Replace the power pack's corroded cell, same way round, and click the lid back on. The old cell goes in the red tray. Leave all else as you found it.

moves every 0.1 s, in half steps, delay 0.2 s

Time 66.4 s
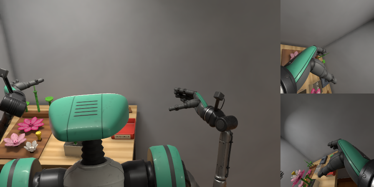C528 R530639503404509527526486595096t515488623i521606624m504606625r487607622l472604602e558718435 L392618504535506594592477467096t515512623i521394624m504394625r487393622l472396602e358684449

hold
R499494498 L501494497
R501484496e503484490 L501484496e517496507
R501472496502500499500e504470482 L501470496502500499500e529490504
R501462496e500456477 L500458494e530480495
R501454496e501450478 L500454494e531474491
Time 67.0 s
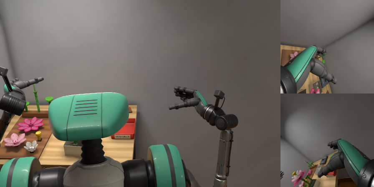C528 R530636503404509527526485595096t515488623i521606624m504606625r487607622l472604602e559714434 L392614504535505594592477467096t515512623i521394624m504394625r487393622l472396602e361682451

R501446497501500502500e504442482 L501448496e531464493
R501446497e507442485 L502446499500500500500e530460495
R500452500e503448486 L501452502e526464491
R500458500e499450485 L500458500e522468486
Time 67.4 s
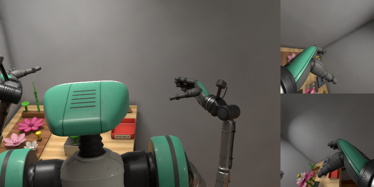C528 R530624502404508527526484595096t515488623i521606624m504606625r487607622l472604602e560702430 L392603503535505594592477467096t515512623i521394624m504394625r487393622l472396602e368674450

R500460500e498452484 L499458498e522468484
R500458500e499450485 L500458500e522468484
R500460500e496452484 L500460500e519470482
R500462500e498454484 L500462500e519468482
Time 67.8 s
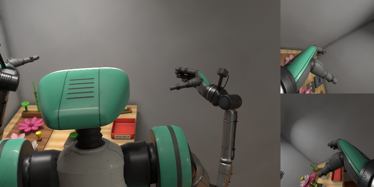C528 R530615502404508527526484595096t515488623i521606624m504606625r487607622l472604602e560691427 L392593503535505594592477467096t515512623i521394624m504394625r487393622l472396602e373666447

R500460500e502452487 L500460500e521466486
R500458500e502452489 L498458501e521466488
R501462502e500454487 L501462502e521468486
R501462502e500454489 L501460502e523468487
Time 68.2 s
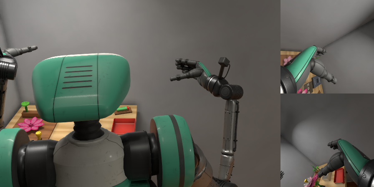C528 R530606502404508527526484595096t515488623i521606624m504606625r487607622l472604602e560680424 L392585503535505594592477467096t515512623i521394624m504394625r487393622l472396602e377659444

R500462500e500454489 L501462502e524468489
R500460500e503454490 L498462501e524468489
R501462502e503454490 L498462501e524468491
R501464502e501456491 L499464503e527468492
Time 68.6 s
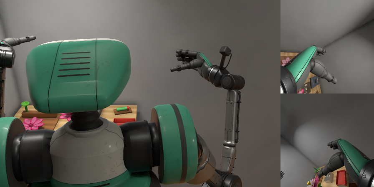C528 R530597502404508527526484595096t515488623i521606624m504606625r487607622l472604602e560670422 L392576503535505594592478467096t515512623i521394624m504394625r487393622l472396602e382652441

R499466503e500456489 L501466502e531470491
R499468503497500499500e500458487 L501470502e535472490
R500476500e498460484 L501476502e535476485
R500488500e499476485 L499486503e535488492
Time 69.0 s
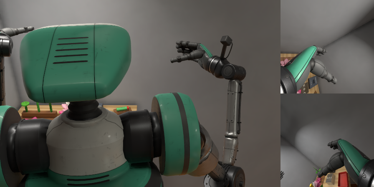C528 R530590503404508527526485595096t515488623i521606624m504606625r487607622l472604602e560661419 L392569504535505594592477467096t515512623i521394624m504394625r487393622l472396602e389645439

Re502492493 L499498503e529498502
R499500503 L499502503497500499500e515500505
L499498503e504496505
Le499496503
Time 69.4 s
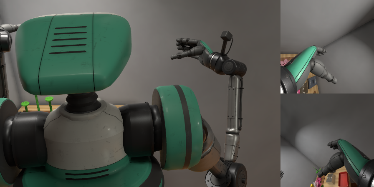C528 R530589503404509527526486596096t515488623i521606624m504606625r487607622l472604602e560658417 L392568504535506593592477467096t515512623i521394624m504394625r487393622l472396602e395644438

hold
R498502501497502499500 L504498501499502504500
R492522513492504496500 L516508515492508513500e473494497
R482544528487504494500 L527518533485516524500e456488495
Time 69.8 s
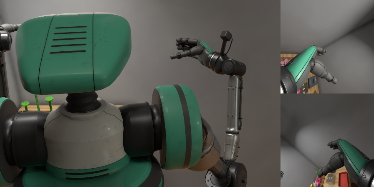C528 R530589503404509528526486596096t515488623i521606624m504606625r487607622l472604602e560658417 L392568505536507593592478467096t515512623i521394624m504394625r487393622l472396602e394644438

R473562537482506492500 L538528546480524533500e461484499
R467574539478510491500 L544534550478530538500
R465582538477512489500 L547538549477532542500
R464582534478510487500 L548538544479534542500
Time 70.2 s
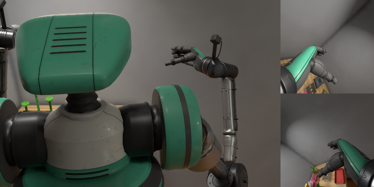C528 R524603511407519530530497595096t515488623i521606624m504606625r487607622l472604602e560658415 L400575514546529584588493454096t515512623i521394624m504394625r487393622l472396602e387640438

R463582528478510487500 L547542541479536542500
R462584524479512484500 L546544539481536541500
R459584521479512484500 L545544535483538540500
R456584518481512483500 L543546531485540540500
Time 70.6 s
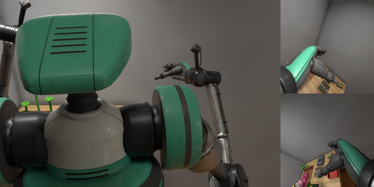C528 R516622518412533533538509592096t515488623i521606624m504606625r487607622l472604602e560659414 L411585522552557564573509433096t515512623i521394624m504394625r487393622l472396602e384636440

R453584513482510481500 L542548529485540540500
R451584507482510479500 L539548526486542539500
R449582501484512478500 L538548522488544536500
R446580496487512477500 L537548521489544536500
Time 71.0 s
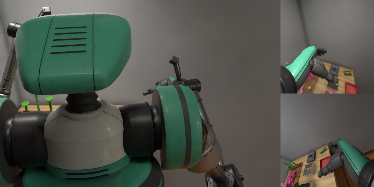C528 R506642520420550534547515587096t515488623i521606624m504606625r487607622l472604602e557661414 L420597528548578540545517413096t515512623i521394624m504394625r487393622l472396602e383632442

R439576490491512474500 L534548518491544535500
R434572483492514471500 L533550516493546532500
R427564475495514470500 L531550514494548530500
R420552467502514470500 L528550513494550530500
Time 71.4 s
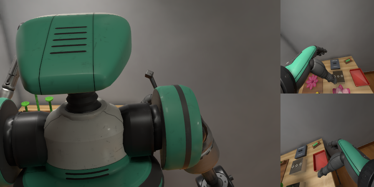C528 R494660518435567537558512581096t515488623i521606624m504606625r487607622l472604602e549664415 L427609531535592519509517402096t515512623i521394624m504394625r487393622l472396602e383628444

R415532458510512469500 L525550510496550529500
R412512451517512470500e446514496 L524550508499550526500
R413490448523510475500 L522550509500552523500
R422476449527508480500e455508499 L518550508499552522500
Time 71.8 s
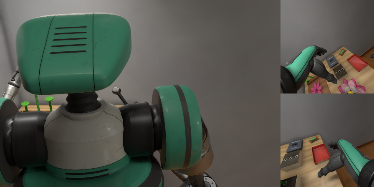C528 R476668510456576547566493575096t515488623i521606624m504606625r487607622l472604602e537668413 L432621534518598504469510406096t515512623i521394624m504394625r487393622l472396602e386625447

R440472458522506486500e474500511 L515550507500554519500
R459476470516504492500e491496522 L513546506502552518500
R482486485e499496515 L510540505503542514500
R497496497 L508528504503530508500
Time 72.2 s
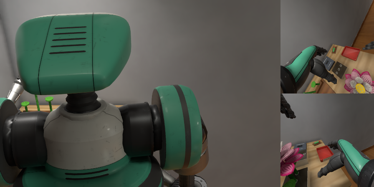C528 R463662501467572561568473568096t515488623i521606624m504606625r487607622l472604602e530669416 L434632535503600500433502426096t515512623i521394624m504394625r487393622l472396602e390622449

L503512501
hold
L497500499500500500500
hold
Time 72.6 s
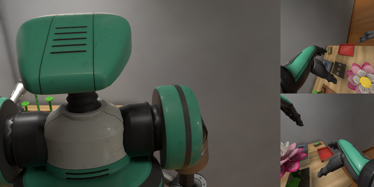C528 R463662501467572562568472568096t515488623i521606624m504606625r487607622l472604602e530669416 L435636535500600500424500435096t515512623i521394624m504394625r487393622l472396602e391622450

hold
B500499501
B501493505
B504483512
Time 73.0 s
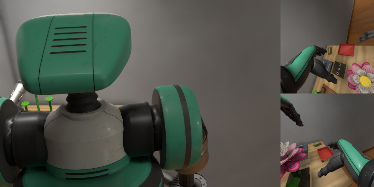C528 R463662501467572561568473568096t515488623i521606624m504606625r487607622l472604602e531669416 L435636535500600500424500435096t515512623i521394624m504394625r487393622l472396602e391622450

R504500501 B506472519
B508461526
L510500503 B510453532
B512447537
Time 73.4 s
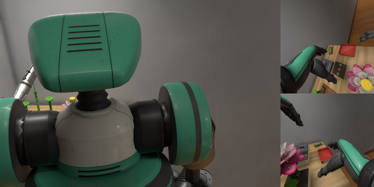C528 R467662504464572560564472572096t515488623i521606624m504606625r487607622l472604602e540669423 L437636537500600500427500431096t515512623i521394624m504394625r487393622l472396602e399622449

B513441541
B514437543
B515436544
B515437544
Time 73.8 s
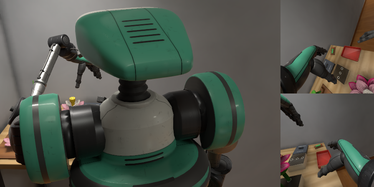C528 R476662512457572555555472579096t515488623i521606624m504606625r487607622l472604602e558669441 L443636542500600500436500423096t515512623i521394624m504394625r487393622l472396602e415621450

B514439542
B513443539
B511449535
B509457530
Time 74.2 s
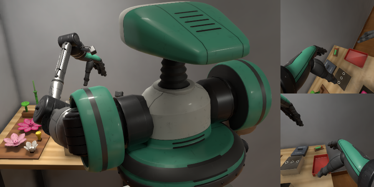C528 R485662522450572549544473586096t515488623i521606624m504606625r487607622l472604602e575669462 L448636548500600500446500416096t515512623i521394624m504394625r487393622l472396602e432621453

B507466524
R497498497502500499500 B505476516
B502487508
B502494505
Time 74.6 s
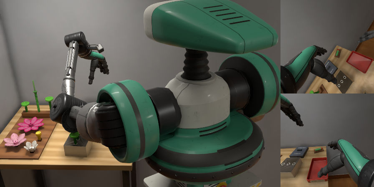C528 R490662529446571545538472588096t515488623i521606624m504606625r487607622l472604602e583669475 L451636551500600500453500412096t515512623i521394624m504394625r487393622l472396602e442621455

B506490511
R497500499 B512480521
B518469531
B524461540
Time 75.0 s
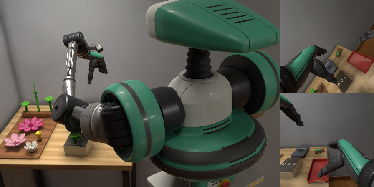C528 R487661530445571544534471590096t515488623i521606624m504606625r487607622l472604602e585669482 L448635551500600501456501410096t515512623i521394624m504394625r487393622l472396602e444621456

B529454548
B532450553
B534448556
B534448556
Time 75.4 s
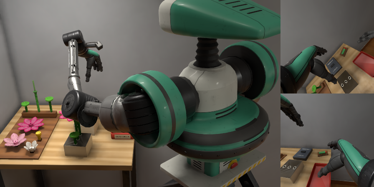C528 R484662544439571535521472594096t515488623i521606624m504606625r487607622l472604602e586669508 L442635559500600500469500405096t515512623i521394624m504394625r487393622l472396602e450621463

B533449554
B529453549
B525460542
B519469533
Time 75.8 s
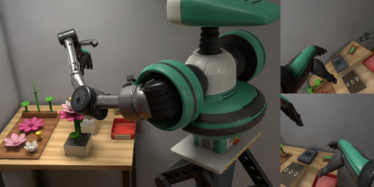C528 R476662557434571525506472596096t515488623i521606624m504606625r487607622l472604602e583669538 L432636565500600500485500401096t515512623i521394624m504394625r487393622l472396602e456621471

B513478523
B506489511
hold
hold
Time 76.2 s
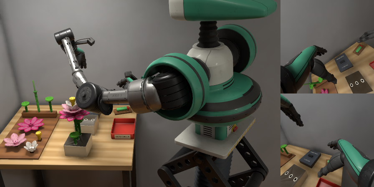C528 R472662562433571520499472596096t515488623i521606624m504606625r487607622l472604602e580669551 L428636567500600500492500400096t515512623i521394624m504394625r487393622l472396602e458621475

hold
hold
hold
hold
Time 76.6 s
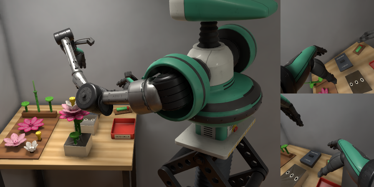C528 R472662561433571520499472596096t515488623i521606624m504606625r487607622l472604602e580669551 L428636566500600500492500400096t515512623i521394624m504394625r487393622l472396602e458621475

hold
hold
hold
Li501500500r500513502l500503502
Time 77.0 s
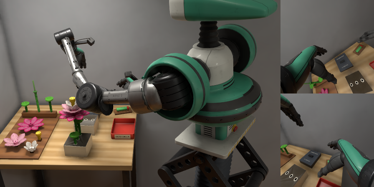C528 R472662562433571520499472596096t515488623i521606624m504606625r487607622l472604602e580669551 L428636566500600500492500400096t515512623i521394624m504394625r487393622l472396602e458621475

Li502500500m501500500r501546492l502524507
Lm502500500r502561468l506556494
Li502500500r502551450l507561465
Lr501521456l504539454
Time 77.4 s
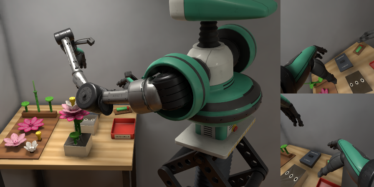C528 R472662562433571520499472596096t515488623i521606624m504606625r487607622l472604602e580669551 L428636567500600500492500400096t515512623i523395624m505394625r488438613l474423609e458621475

Lr501505475l502511464
Ll500500488
Rt507497499i500505498m500505499r500504499l499502499 Lr501500496l501500498
Rt515494497i501506497m500514496r498513495l497504497 Lr500500498l501500498
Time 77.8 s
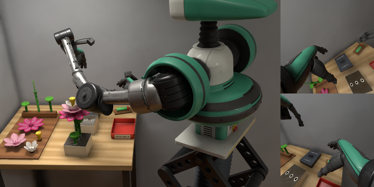C528 R472662562433571520499472596096t515488623i521606624m504606625r487607622l472604602e580669551 L428636567500600500492500400096t515512623i524395624m506394625r490460568l478462563e458621475

Rt513494498i502506498m500514496r497513495l496503498
Rt509496498i503506497m500514495r497513494l496503498 Lr500500499
Rt506498499m500513494r498513493l497504498
Rt506499499i501505497m500513493r499512492 Ll500499499
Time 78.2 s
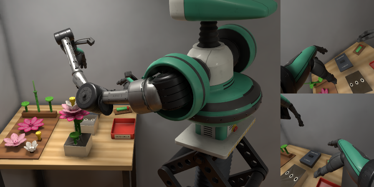C528 R472662562433571520499472596096t529482621i523612622m504621621r485620616l469606602e580669551 L428636567500600500492500400096t515512623i524395624m506394625r490460566l479462561e458621475

Ri501508496m500510495r499512491l498504497
Ri501509495m500507497r499511491l498504497
Ri501508495m501504498r499509493l499504497
Ri500505496m501504498r500506495l499504497
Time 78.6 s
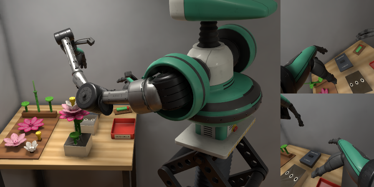C528 R472662562433571520499472596096t535481620i525621617m504635614r483636606l466611598e580669551 L428636567500600500492500400096t515512623i524395624m506394625r490460566l479461560e458621475

Rm500504498l499504497
Rl499503497
Ri501505496m500503498l499503497
R500500500m500503498l499503497 Lt500499500i500503501m500501500
R485506512 L503514509t500494501i500510501m500507500
R466518529i500505496m500502499l499503497 L506534521t500489501i500515501m500512500
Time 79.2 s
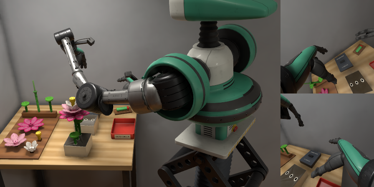C528 R472662562433571520499472596096t535481620i525623616m504641611r483642601l465615595e580669551 L428636567500600500492500400096t515512623i524395624m506394625r490460566l479461560e458621475

R448536544m500502499l499503497 L507558531t500486501i500512500m500512500
R438554552i500505496l499503497e465484534 L508576535t500487500i500510499m500512500
R440570551i501505496m500502499l499503497e468480541 L508588533t500488500i500511500m500512500
R449582546m500502499l499503496e474486522 L506592528500502500500t500487500i500512500m500512500
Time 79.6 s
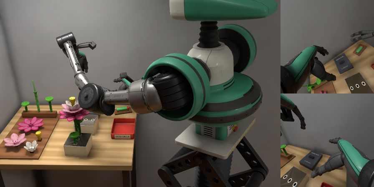C528 R463668568433571520499472596096t535481620i525624615m504644610r483642601l464617593e574667554 L429645571500600500492500400077t515499624i524410625m506406625r490460566l479461560e461625478

R465580532i501505496l499503496e482494502 L506592521t500487500i500513500m500512500
R479568518i500505496l499503496e488498496 L505594515t500489500i500512500m500512500
R490542508e492500496 L504580511t500490500i500505500m500512500
Ri500505496 L503562508t500497500i500504500m500505500
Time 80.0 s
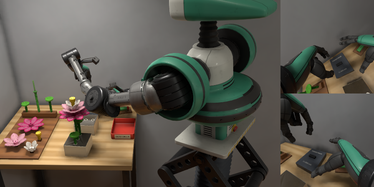C528 R453684577433571520499472596096t535481620i525626614m504647608r483642601l464619591e570665556 L430666577500600499491499400047t515484624i524425625m506421625r490460566l479461560e465629481

R500502500 L501536504t500498500m501504500
Ri501505496l499503496 L500514500t500501500i500501500m500501500
R502500499i501505496 Lt500492498i499504499m500505498r500500499l500500499
Lt500497500i500501500m500501500r499500500
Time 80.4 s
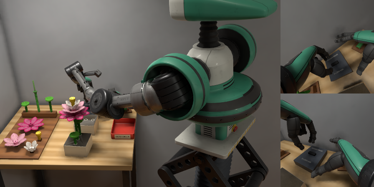C528 R453688578433571520499472596096t535481620i525628612m504647608r483642601l463620590e570665556 L431677578500600499491499400034t515479624i524430625m506429625r490460566l479461560e467631483

Ri500505496 Lt500494499i500503499m500503499r500500499
Ri500505496l499503496 Lt500503501i500498501m500498501r500500501
Ri500505496 Lt500501501
Ri501504496 Ll500500501
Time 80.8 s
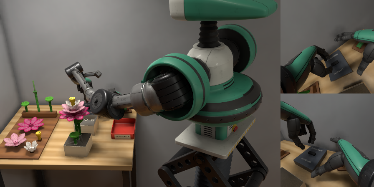C528 R453688578433571520499472596096t535481620i526633608m504647608r483642601l463620589e570665556 L431677578500600500491500400026t515474624i524432625m506432625r490460565l479461559e467632483

Ri501504496
Ri501504495l498503496
Ri500504495
Ri500504495 L501512504
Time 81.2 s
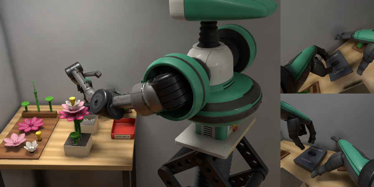C528 R453688578433571520499472596096t535481620i526638603m504647608r483642601l463621588e570665556 L431677578500600500491500400030t515475625i523430626m506430625r490460566l478461560e467632483

Ri500504496l499503496 L506532511
L509542512502502499500
Rl499503496 L506540511
Ri500500499l499503496 L503532508
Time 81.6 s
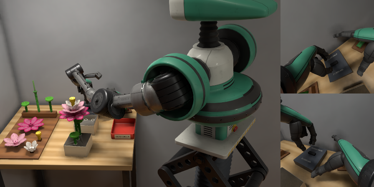C528 R453688578433571520499472596096t535481620i527643597m504647608r483642601l462622586e570665556 L432682580500600500491500400030t515475625i523430626m506430625r490460567l478461560e469632485

Ri500501498l499503496 L501524504
Ri500500499 L501520502
Rl500500499 L503518501
Ri500499501 L500512500
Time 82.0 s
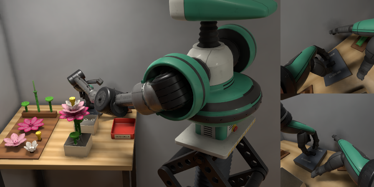C528 R453688578433571520499472596096t535481620i527644596m504647608r483642601l461625583e570665556 L432689581500600500490500401030t515475625i523430626m506430625r490460567l478461560e471631487

Rl501498502
Rl501498502
hold
Lt500498499i500503499m500501500
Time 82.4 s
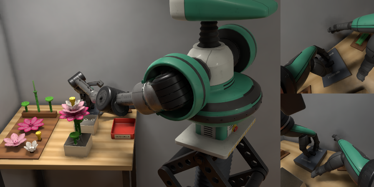C528 R453688578433571520499472596096t535481620i527643597m504647608r483642601l462624584e570665556 L432690581500600500490500401030t515475625i523430626m506430625r490460567l478461560e472631488

Lt500494500i500506500m500505500
hold
Li500505500m500505500
Lt499493499i500506500m500505500
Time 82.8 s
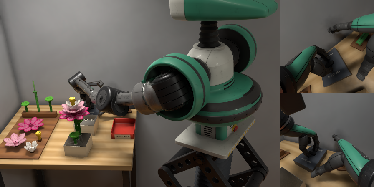C528 R453688578433571520499472596096t535481620i527643597m504647608r483642601l462623585e570665556 L432690581500600500490500401025t516474625i523435626m506434625r490460567l478461560e472631488

Lt499492499i500506500m500505500
Lt499491499i500506500m500505500
Li500506500m500505500
Lt500493499i500506499m500505500
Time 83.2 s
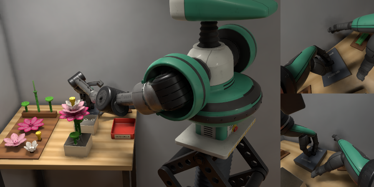C528 R453688578433571520499472596096t535481620i527643597m504647608r483642601l462623585e570665556 L432690581500600500490500401015t515471625i523441626m506440625r490460567l478461560e471631488

Lt500497499i500501499m500505500
Lt500494499i500503499m500501500
Lt501488497i499506498m500502498r500500498l501500498
Lt501483495i498508498m500505497r500500497l501500497
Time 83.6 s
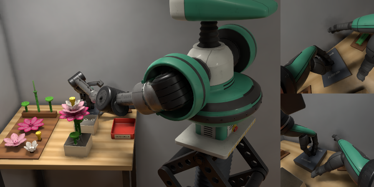C528 R453688578433571520499472596096t535481620i527643597m504647608r483642601l462623585e570665556 L432690581500600500490500401012t515470625i524443626m506443626r490460567l478461560e472631488

Lt502482494i498509497m500506496
Lm500507497r500500497l501500497
Li498510497r500500497
Ll501500498
Lm499506497r500500497l500500498
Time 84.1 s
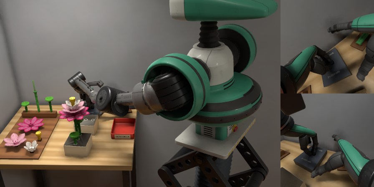C528 R453688578433571520499472596096t535481620i527643597m504647608r483642601l462623585e570665556 L432690581500600500490500401009t515468625i524444626m507443625r490460563l479461556e472631488

hold
Lr500500497l500500498
L502500499
L502492499r500499498l500499498
L500488500500496500500
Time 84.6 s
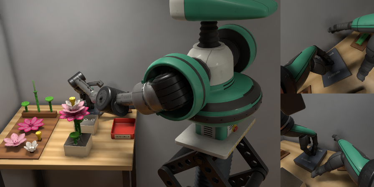C528 R453688578433571520499472596096t535481620i527643597m504647608r483642601l462623585e570665556 L432690581500600501490501401009t515468625i524444626m506444625r490460559l479461553e471631488

L498488501500490500500
L500492500500480500500r500499499l500499499
L501494502500472500500
L500494500500468500500
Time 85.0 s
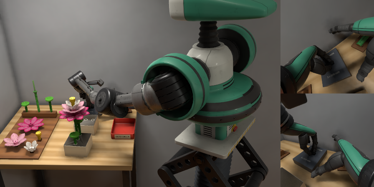C528 R453688578433571520499472596096t535481620i527643597m504647608r483642601l462623585e570665556 L432689581500600500496500400009t515468625i524444626m506443625r490459558l479460552e471634485

L500496500500466500500r499499499l500499499
L501498502500466500500
L500498500500466500500
L500496500500466500500
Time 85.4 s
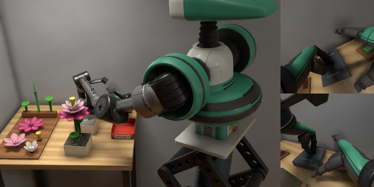C528 R453688578433571520499472596096t535481620i527643597m504647608r483642601l462623585e570665556 L432688582500600501520500402009t515468625i524444626m506443625r490458556l478458551e472638482

L500498500500466500500
L499498503500468500500
L501498502498468501500
L501498502497466499500
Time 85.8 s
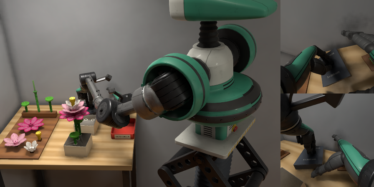C528 R453688578433571520499472596096t535481620i527643597m504647608r483642601l462623585e570665556 L432688582500600501544501410009t515468625i524444626m506443625r490458556l478458551e473641481

L500498500500466500500
L500498500500466500500e505498509
L500498500498468501500
L499498503498474501500
